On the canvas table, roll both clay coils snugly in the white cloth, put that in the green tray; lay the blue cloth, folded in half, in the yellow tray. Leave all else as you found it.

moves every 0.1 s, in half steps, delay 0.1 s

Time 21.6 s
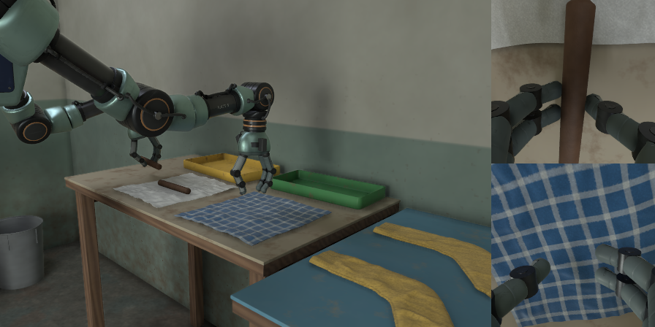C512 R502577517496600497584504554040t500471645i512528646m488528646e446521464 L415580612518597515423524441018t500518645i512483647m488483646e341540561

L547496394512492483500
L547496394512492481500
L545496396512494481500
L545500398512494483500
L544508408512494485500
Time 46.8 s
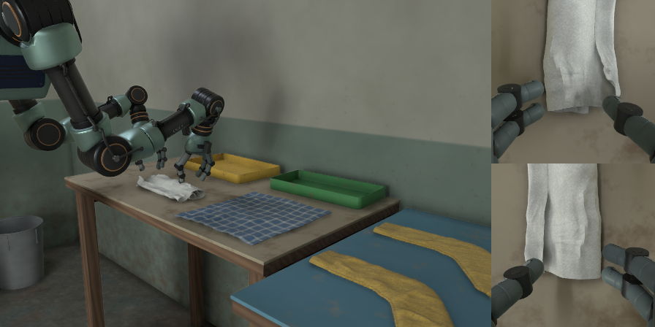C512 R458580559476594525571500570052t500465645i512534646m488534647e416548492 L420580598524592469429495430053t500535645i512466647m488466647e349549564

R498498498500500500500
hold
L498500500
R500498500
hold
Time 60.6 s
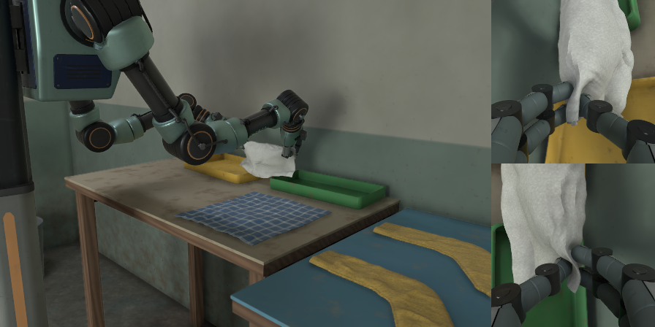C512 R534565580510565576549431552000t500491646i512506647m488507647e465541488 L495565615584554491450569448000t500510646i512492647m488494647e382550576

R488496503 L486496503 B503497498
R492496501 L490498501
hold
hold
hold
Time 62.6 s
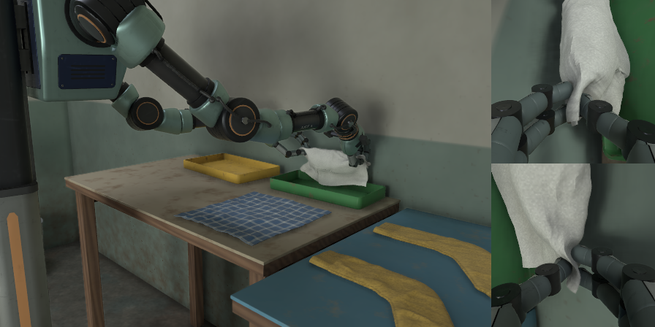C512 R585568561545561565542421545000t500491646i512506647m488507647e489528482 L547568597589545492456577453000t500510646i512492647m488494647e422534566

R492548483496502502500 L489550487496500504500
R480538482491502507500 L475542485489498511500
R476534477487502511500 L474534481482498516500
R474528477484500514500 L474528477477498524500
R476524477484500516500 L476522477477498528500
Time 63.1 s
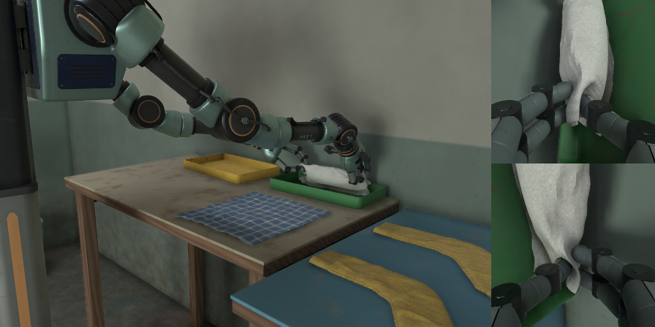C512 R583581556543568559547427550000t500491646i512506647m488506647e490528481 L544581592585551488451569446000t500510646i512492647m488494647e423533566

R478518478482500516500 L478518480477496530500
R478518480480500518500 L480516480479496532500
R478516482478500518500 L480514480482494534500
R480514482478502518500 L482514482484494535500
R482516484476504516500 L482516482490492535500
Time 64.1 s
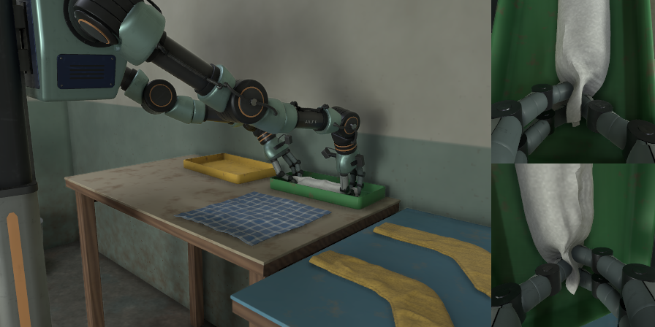C512 R576589548525590534562458566000t500491646i512507647m488506647e494519487 L537589584554581479434526429000t500510646i512492647m488494647e433522568

hold
hold
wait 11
Rt500514493i500490495m500489495 L494500499t500487493i500510495m500511495
R496500498t500501497i500502498m500502498 L494498499t500499497i500498498m500498498
R496498498t500485499i500516499m500516499 L496498500t500514500i500485500m500483500
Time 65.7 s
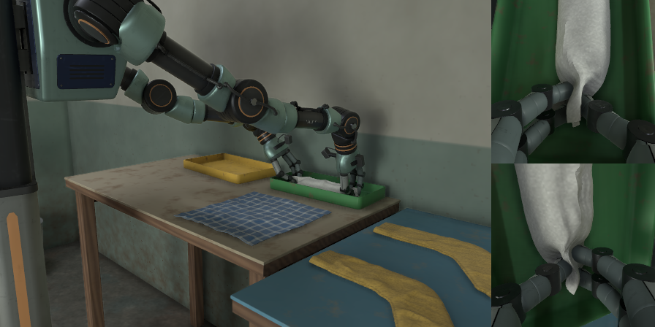C512 R576589548525591534562458566000t500491646i512507647m488506647e494519487 L537589584554581479434526429000t500510645i512492647m488494647e433522568

R496494498t500480500i500520500m500521500 L496494500500500500500t500519500i500481500m500478500
R496480498500498502500t500479501i500520500m500520501 L496480500500498504500t500521501i500482500m500479500
R496468498498498504500t500483500i500511500m500511500 L496466498497498510500i500490500m500489500
R498454498497498506500t500489500i500504500m500504500 L498452500493498513500t500504500m500496500
R494446501497500508500t500499500 L496446502492500515500t500499500
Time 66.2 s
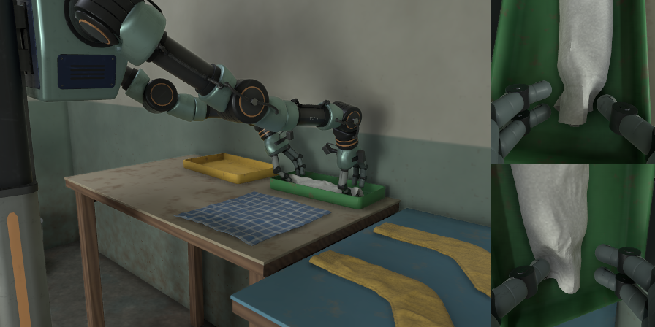C512 R576585548523591533562460567042t500468645i512528646m488527646e494519487 L537585584550584478434521428042t500531645i512472646m488472646e433521568

R479444504493502511500t500503500 L483444508498502522500
R459448508488504515500t500504500 L466450515505504527500
R438466514486510515500t500503500 L447466527515506530500
R420488518483512512500 L432486533521510528500
R406500518480514514500 L419498540521514530500
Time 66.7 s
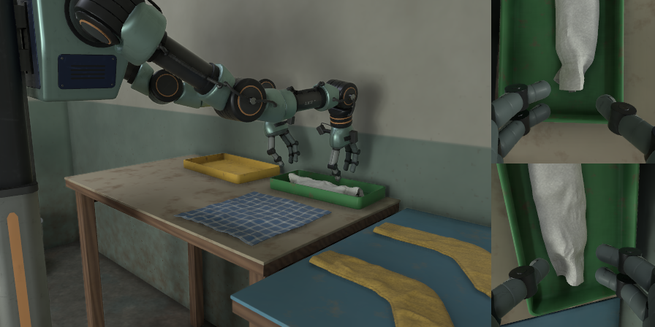C512 R566574550514596524570473567041t500470645i512528646m488528646e493518490 L529574589530594481428509431041t500529645i512472646m488472647e437515570

R399500521478518516500 L413502545519516532500
R397504523478518516500 L413502547517516532500
R399504523478516516500 L415504545515514530500
R422502516483514512500 L434502533512512523500
R447500508489510509500 L454502521510508517500
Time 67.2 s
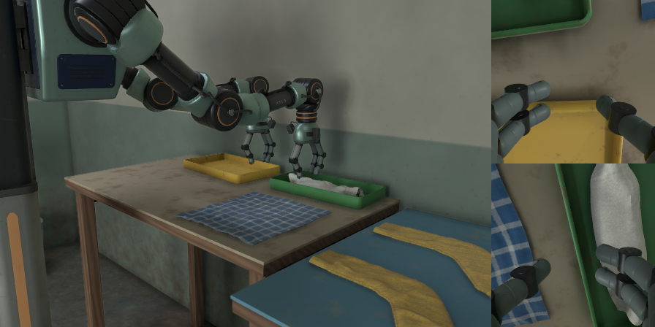C512 R541575555503600504581495559040t500471645i512528647m488528646e480524499 L507575600502600494419498442041t500529645i512472646m488472647e433521570

R472500503 L475500511
R490498499498500502500
hold
R498498498500500500500
hold
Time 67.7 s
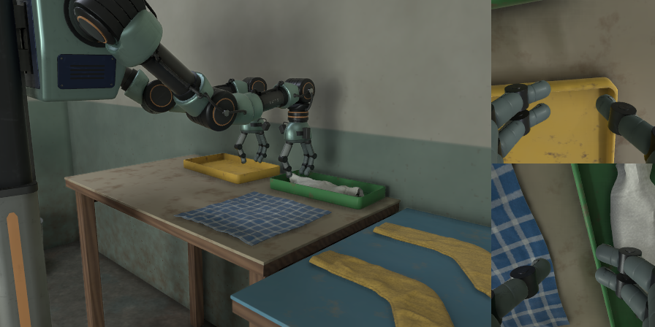C512 R536576556500600500583500556040t500471645i512528647m488528646e477524502 L503576603496600498417496444041t500529645i512472646m488472647e432522570

R498498498
hold
R500498498 L498498496
R502498498 L500500496
hold
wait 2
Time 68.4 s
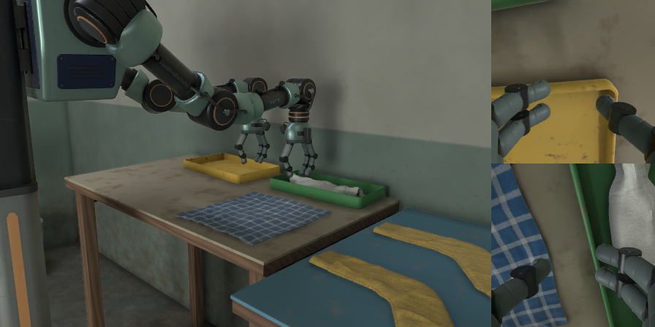C512 R536576556500600500583500556040t500471645i512528647m488528646e477523502 L503576603497600498417496444041t500529645i512472646m488472647e432522570

B499498501
B495493503
B488484506
B481474510
R497496490 B474465514
B469458516
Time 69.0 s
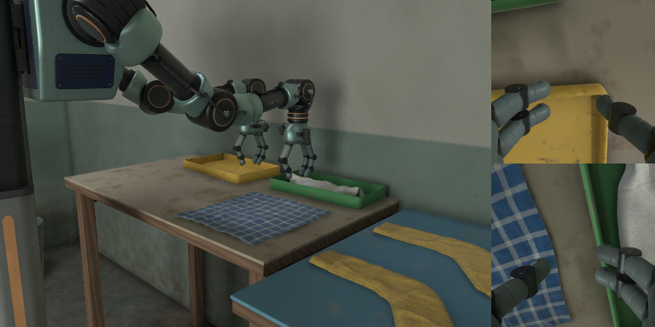C512 R535576552500600499582500557040t500471645i512528647m488528646e477524496 L501577598497600497418495442041t500529645i512472646m488472647e431522564

B465452518
B462447520
B462446521
L500498500 B461445522
B462447521
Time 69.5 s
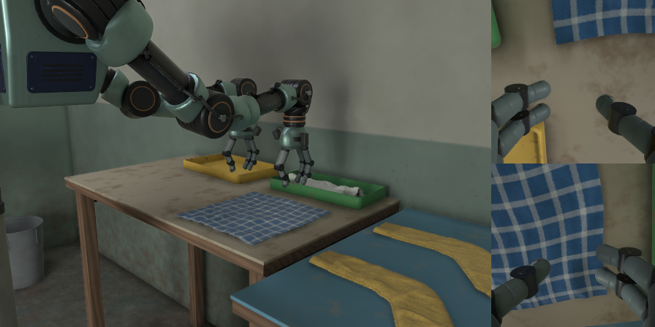C512 R530576529500600500578500563040t500471645i512528647m488528646e476524470 L493576573497600497423496437041t500529645i512472646m488472647e425522535

B462447521
B465452519
B469457517
B474464514
B479472511
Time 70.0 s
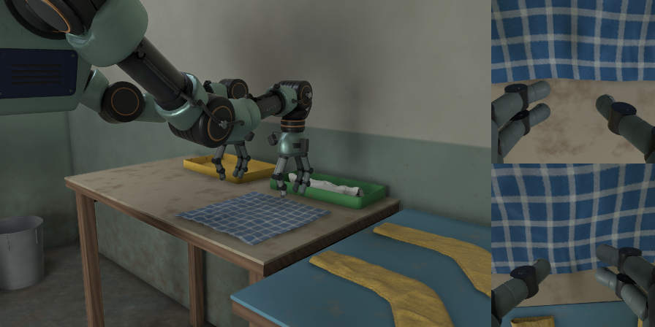C512 R526576506500600500573500568040t500471645i512528647m488528646e477523444 L486576547497600497427496431041t500529645i512472646m488472647e422522505

B486482507
B493490504
hold
hold
hold
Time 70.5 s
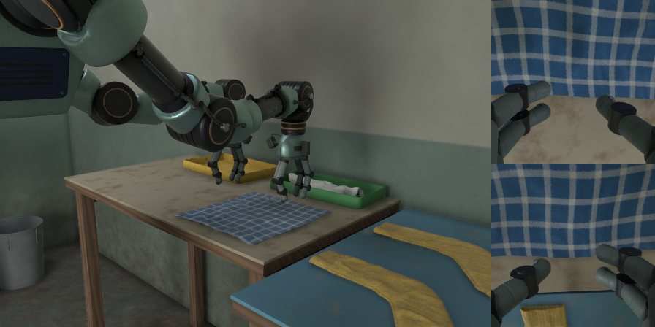C512 R526576499500600500571500570040t500471645i512528647m488528646e478523435 L485576539497600497429496430041t500529645i512472646m488472647e421521495

hold
hold
hold
hold
hold
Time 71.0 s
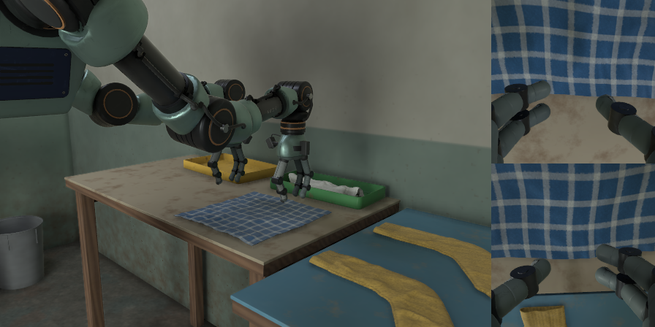C512 R526576499500600500571500570040t500471645i512528647m488528646e478524436 L485576539497600497429496430041t500529645i512472646m488472647e421522495

hold
hold
R498510498 L496510498
R496526498 L496526498502500498500
R496544498 L496544500504500496500
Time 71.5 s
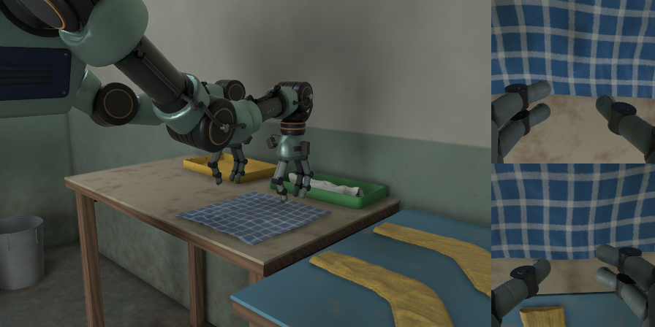C512 R526577500500600500571500570040t500471645i512528647m488528646e478524435 L485577539497600497429496430041t500529645i512472646m488472647e421522495

R496554500 L496554500505500494500
R498552500 L494554499
R498542498 L496542500502500498500
R498532498 L498532498
R496524498 L498524496
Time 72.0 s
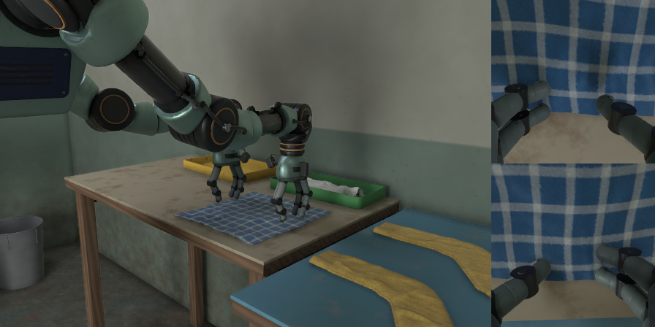C512 R525590500500600500571500570040t500471645i512528647m488528646e479523435 L484590540500600500429499430041t500529645i512472646m488472647e419525494

R498512498 L498512498
hold
hold
Rt500503500i500496500m500497500 Lt500496500i500504500m500504500
Rt500504500m500496500
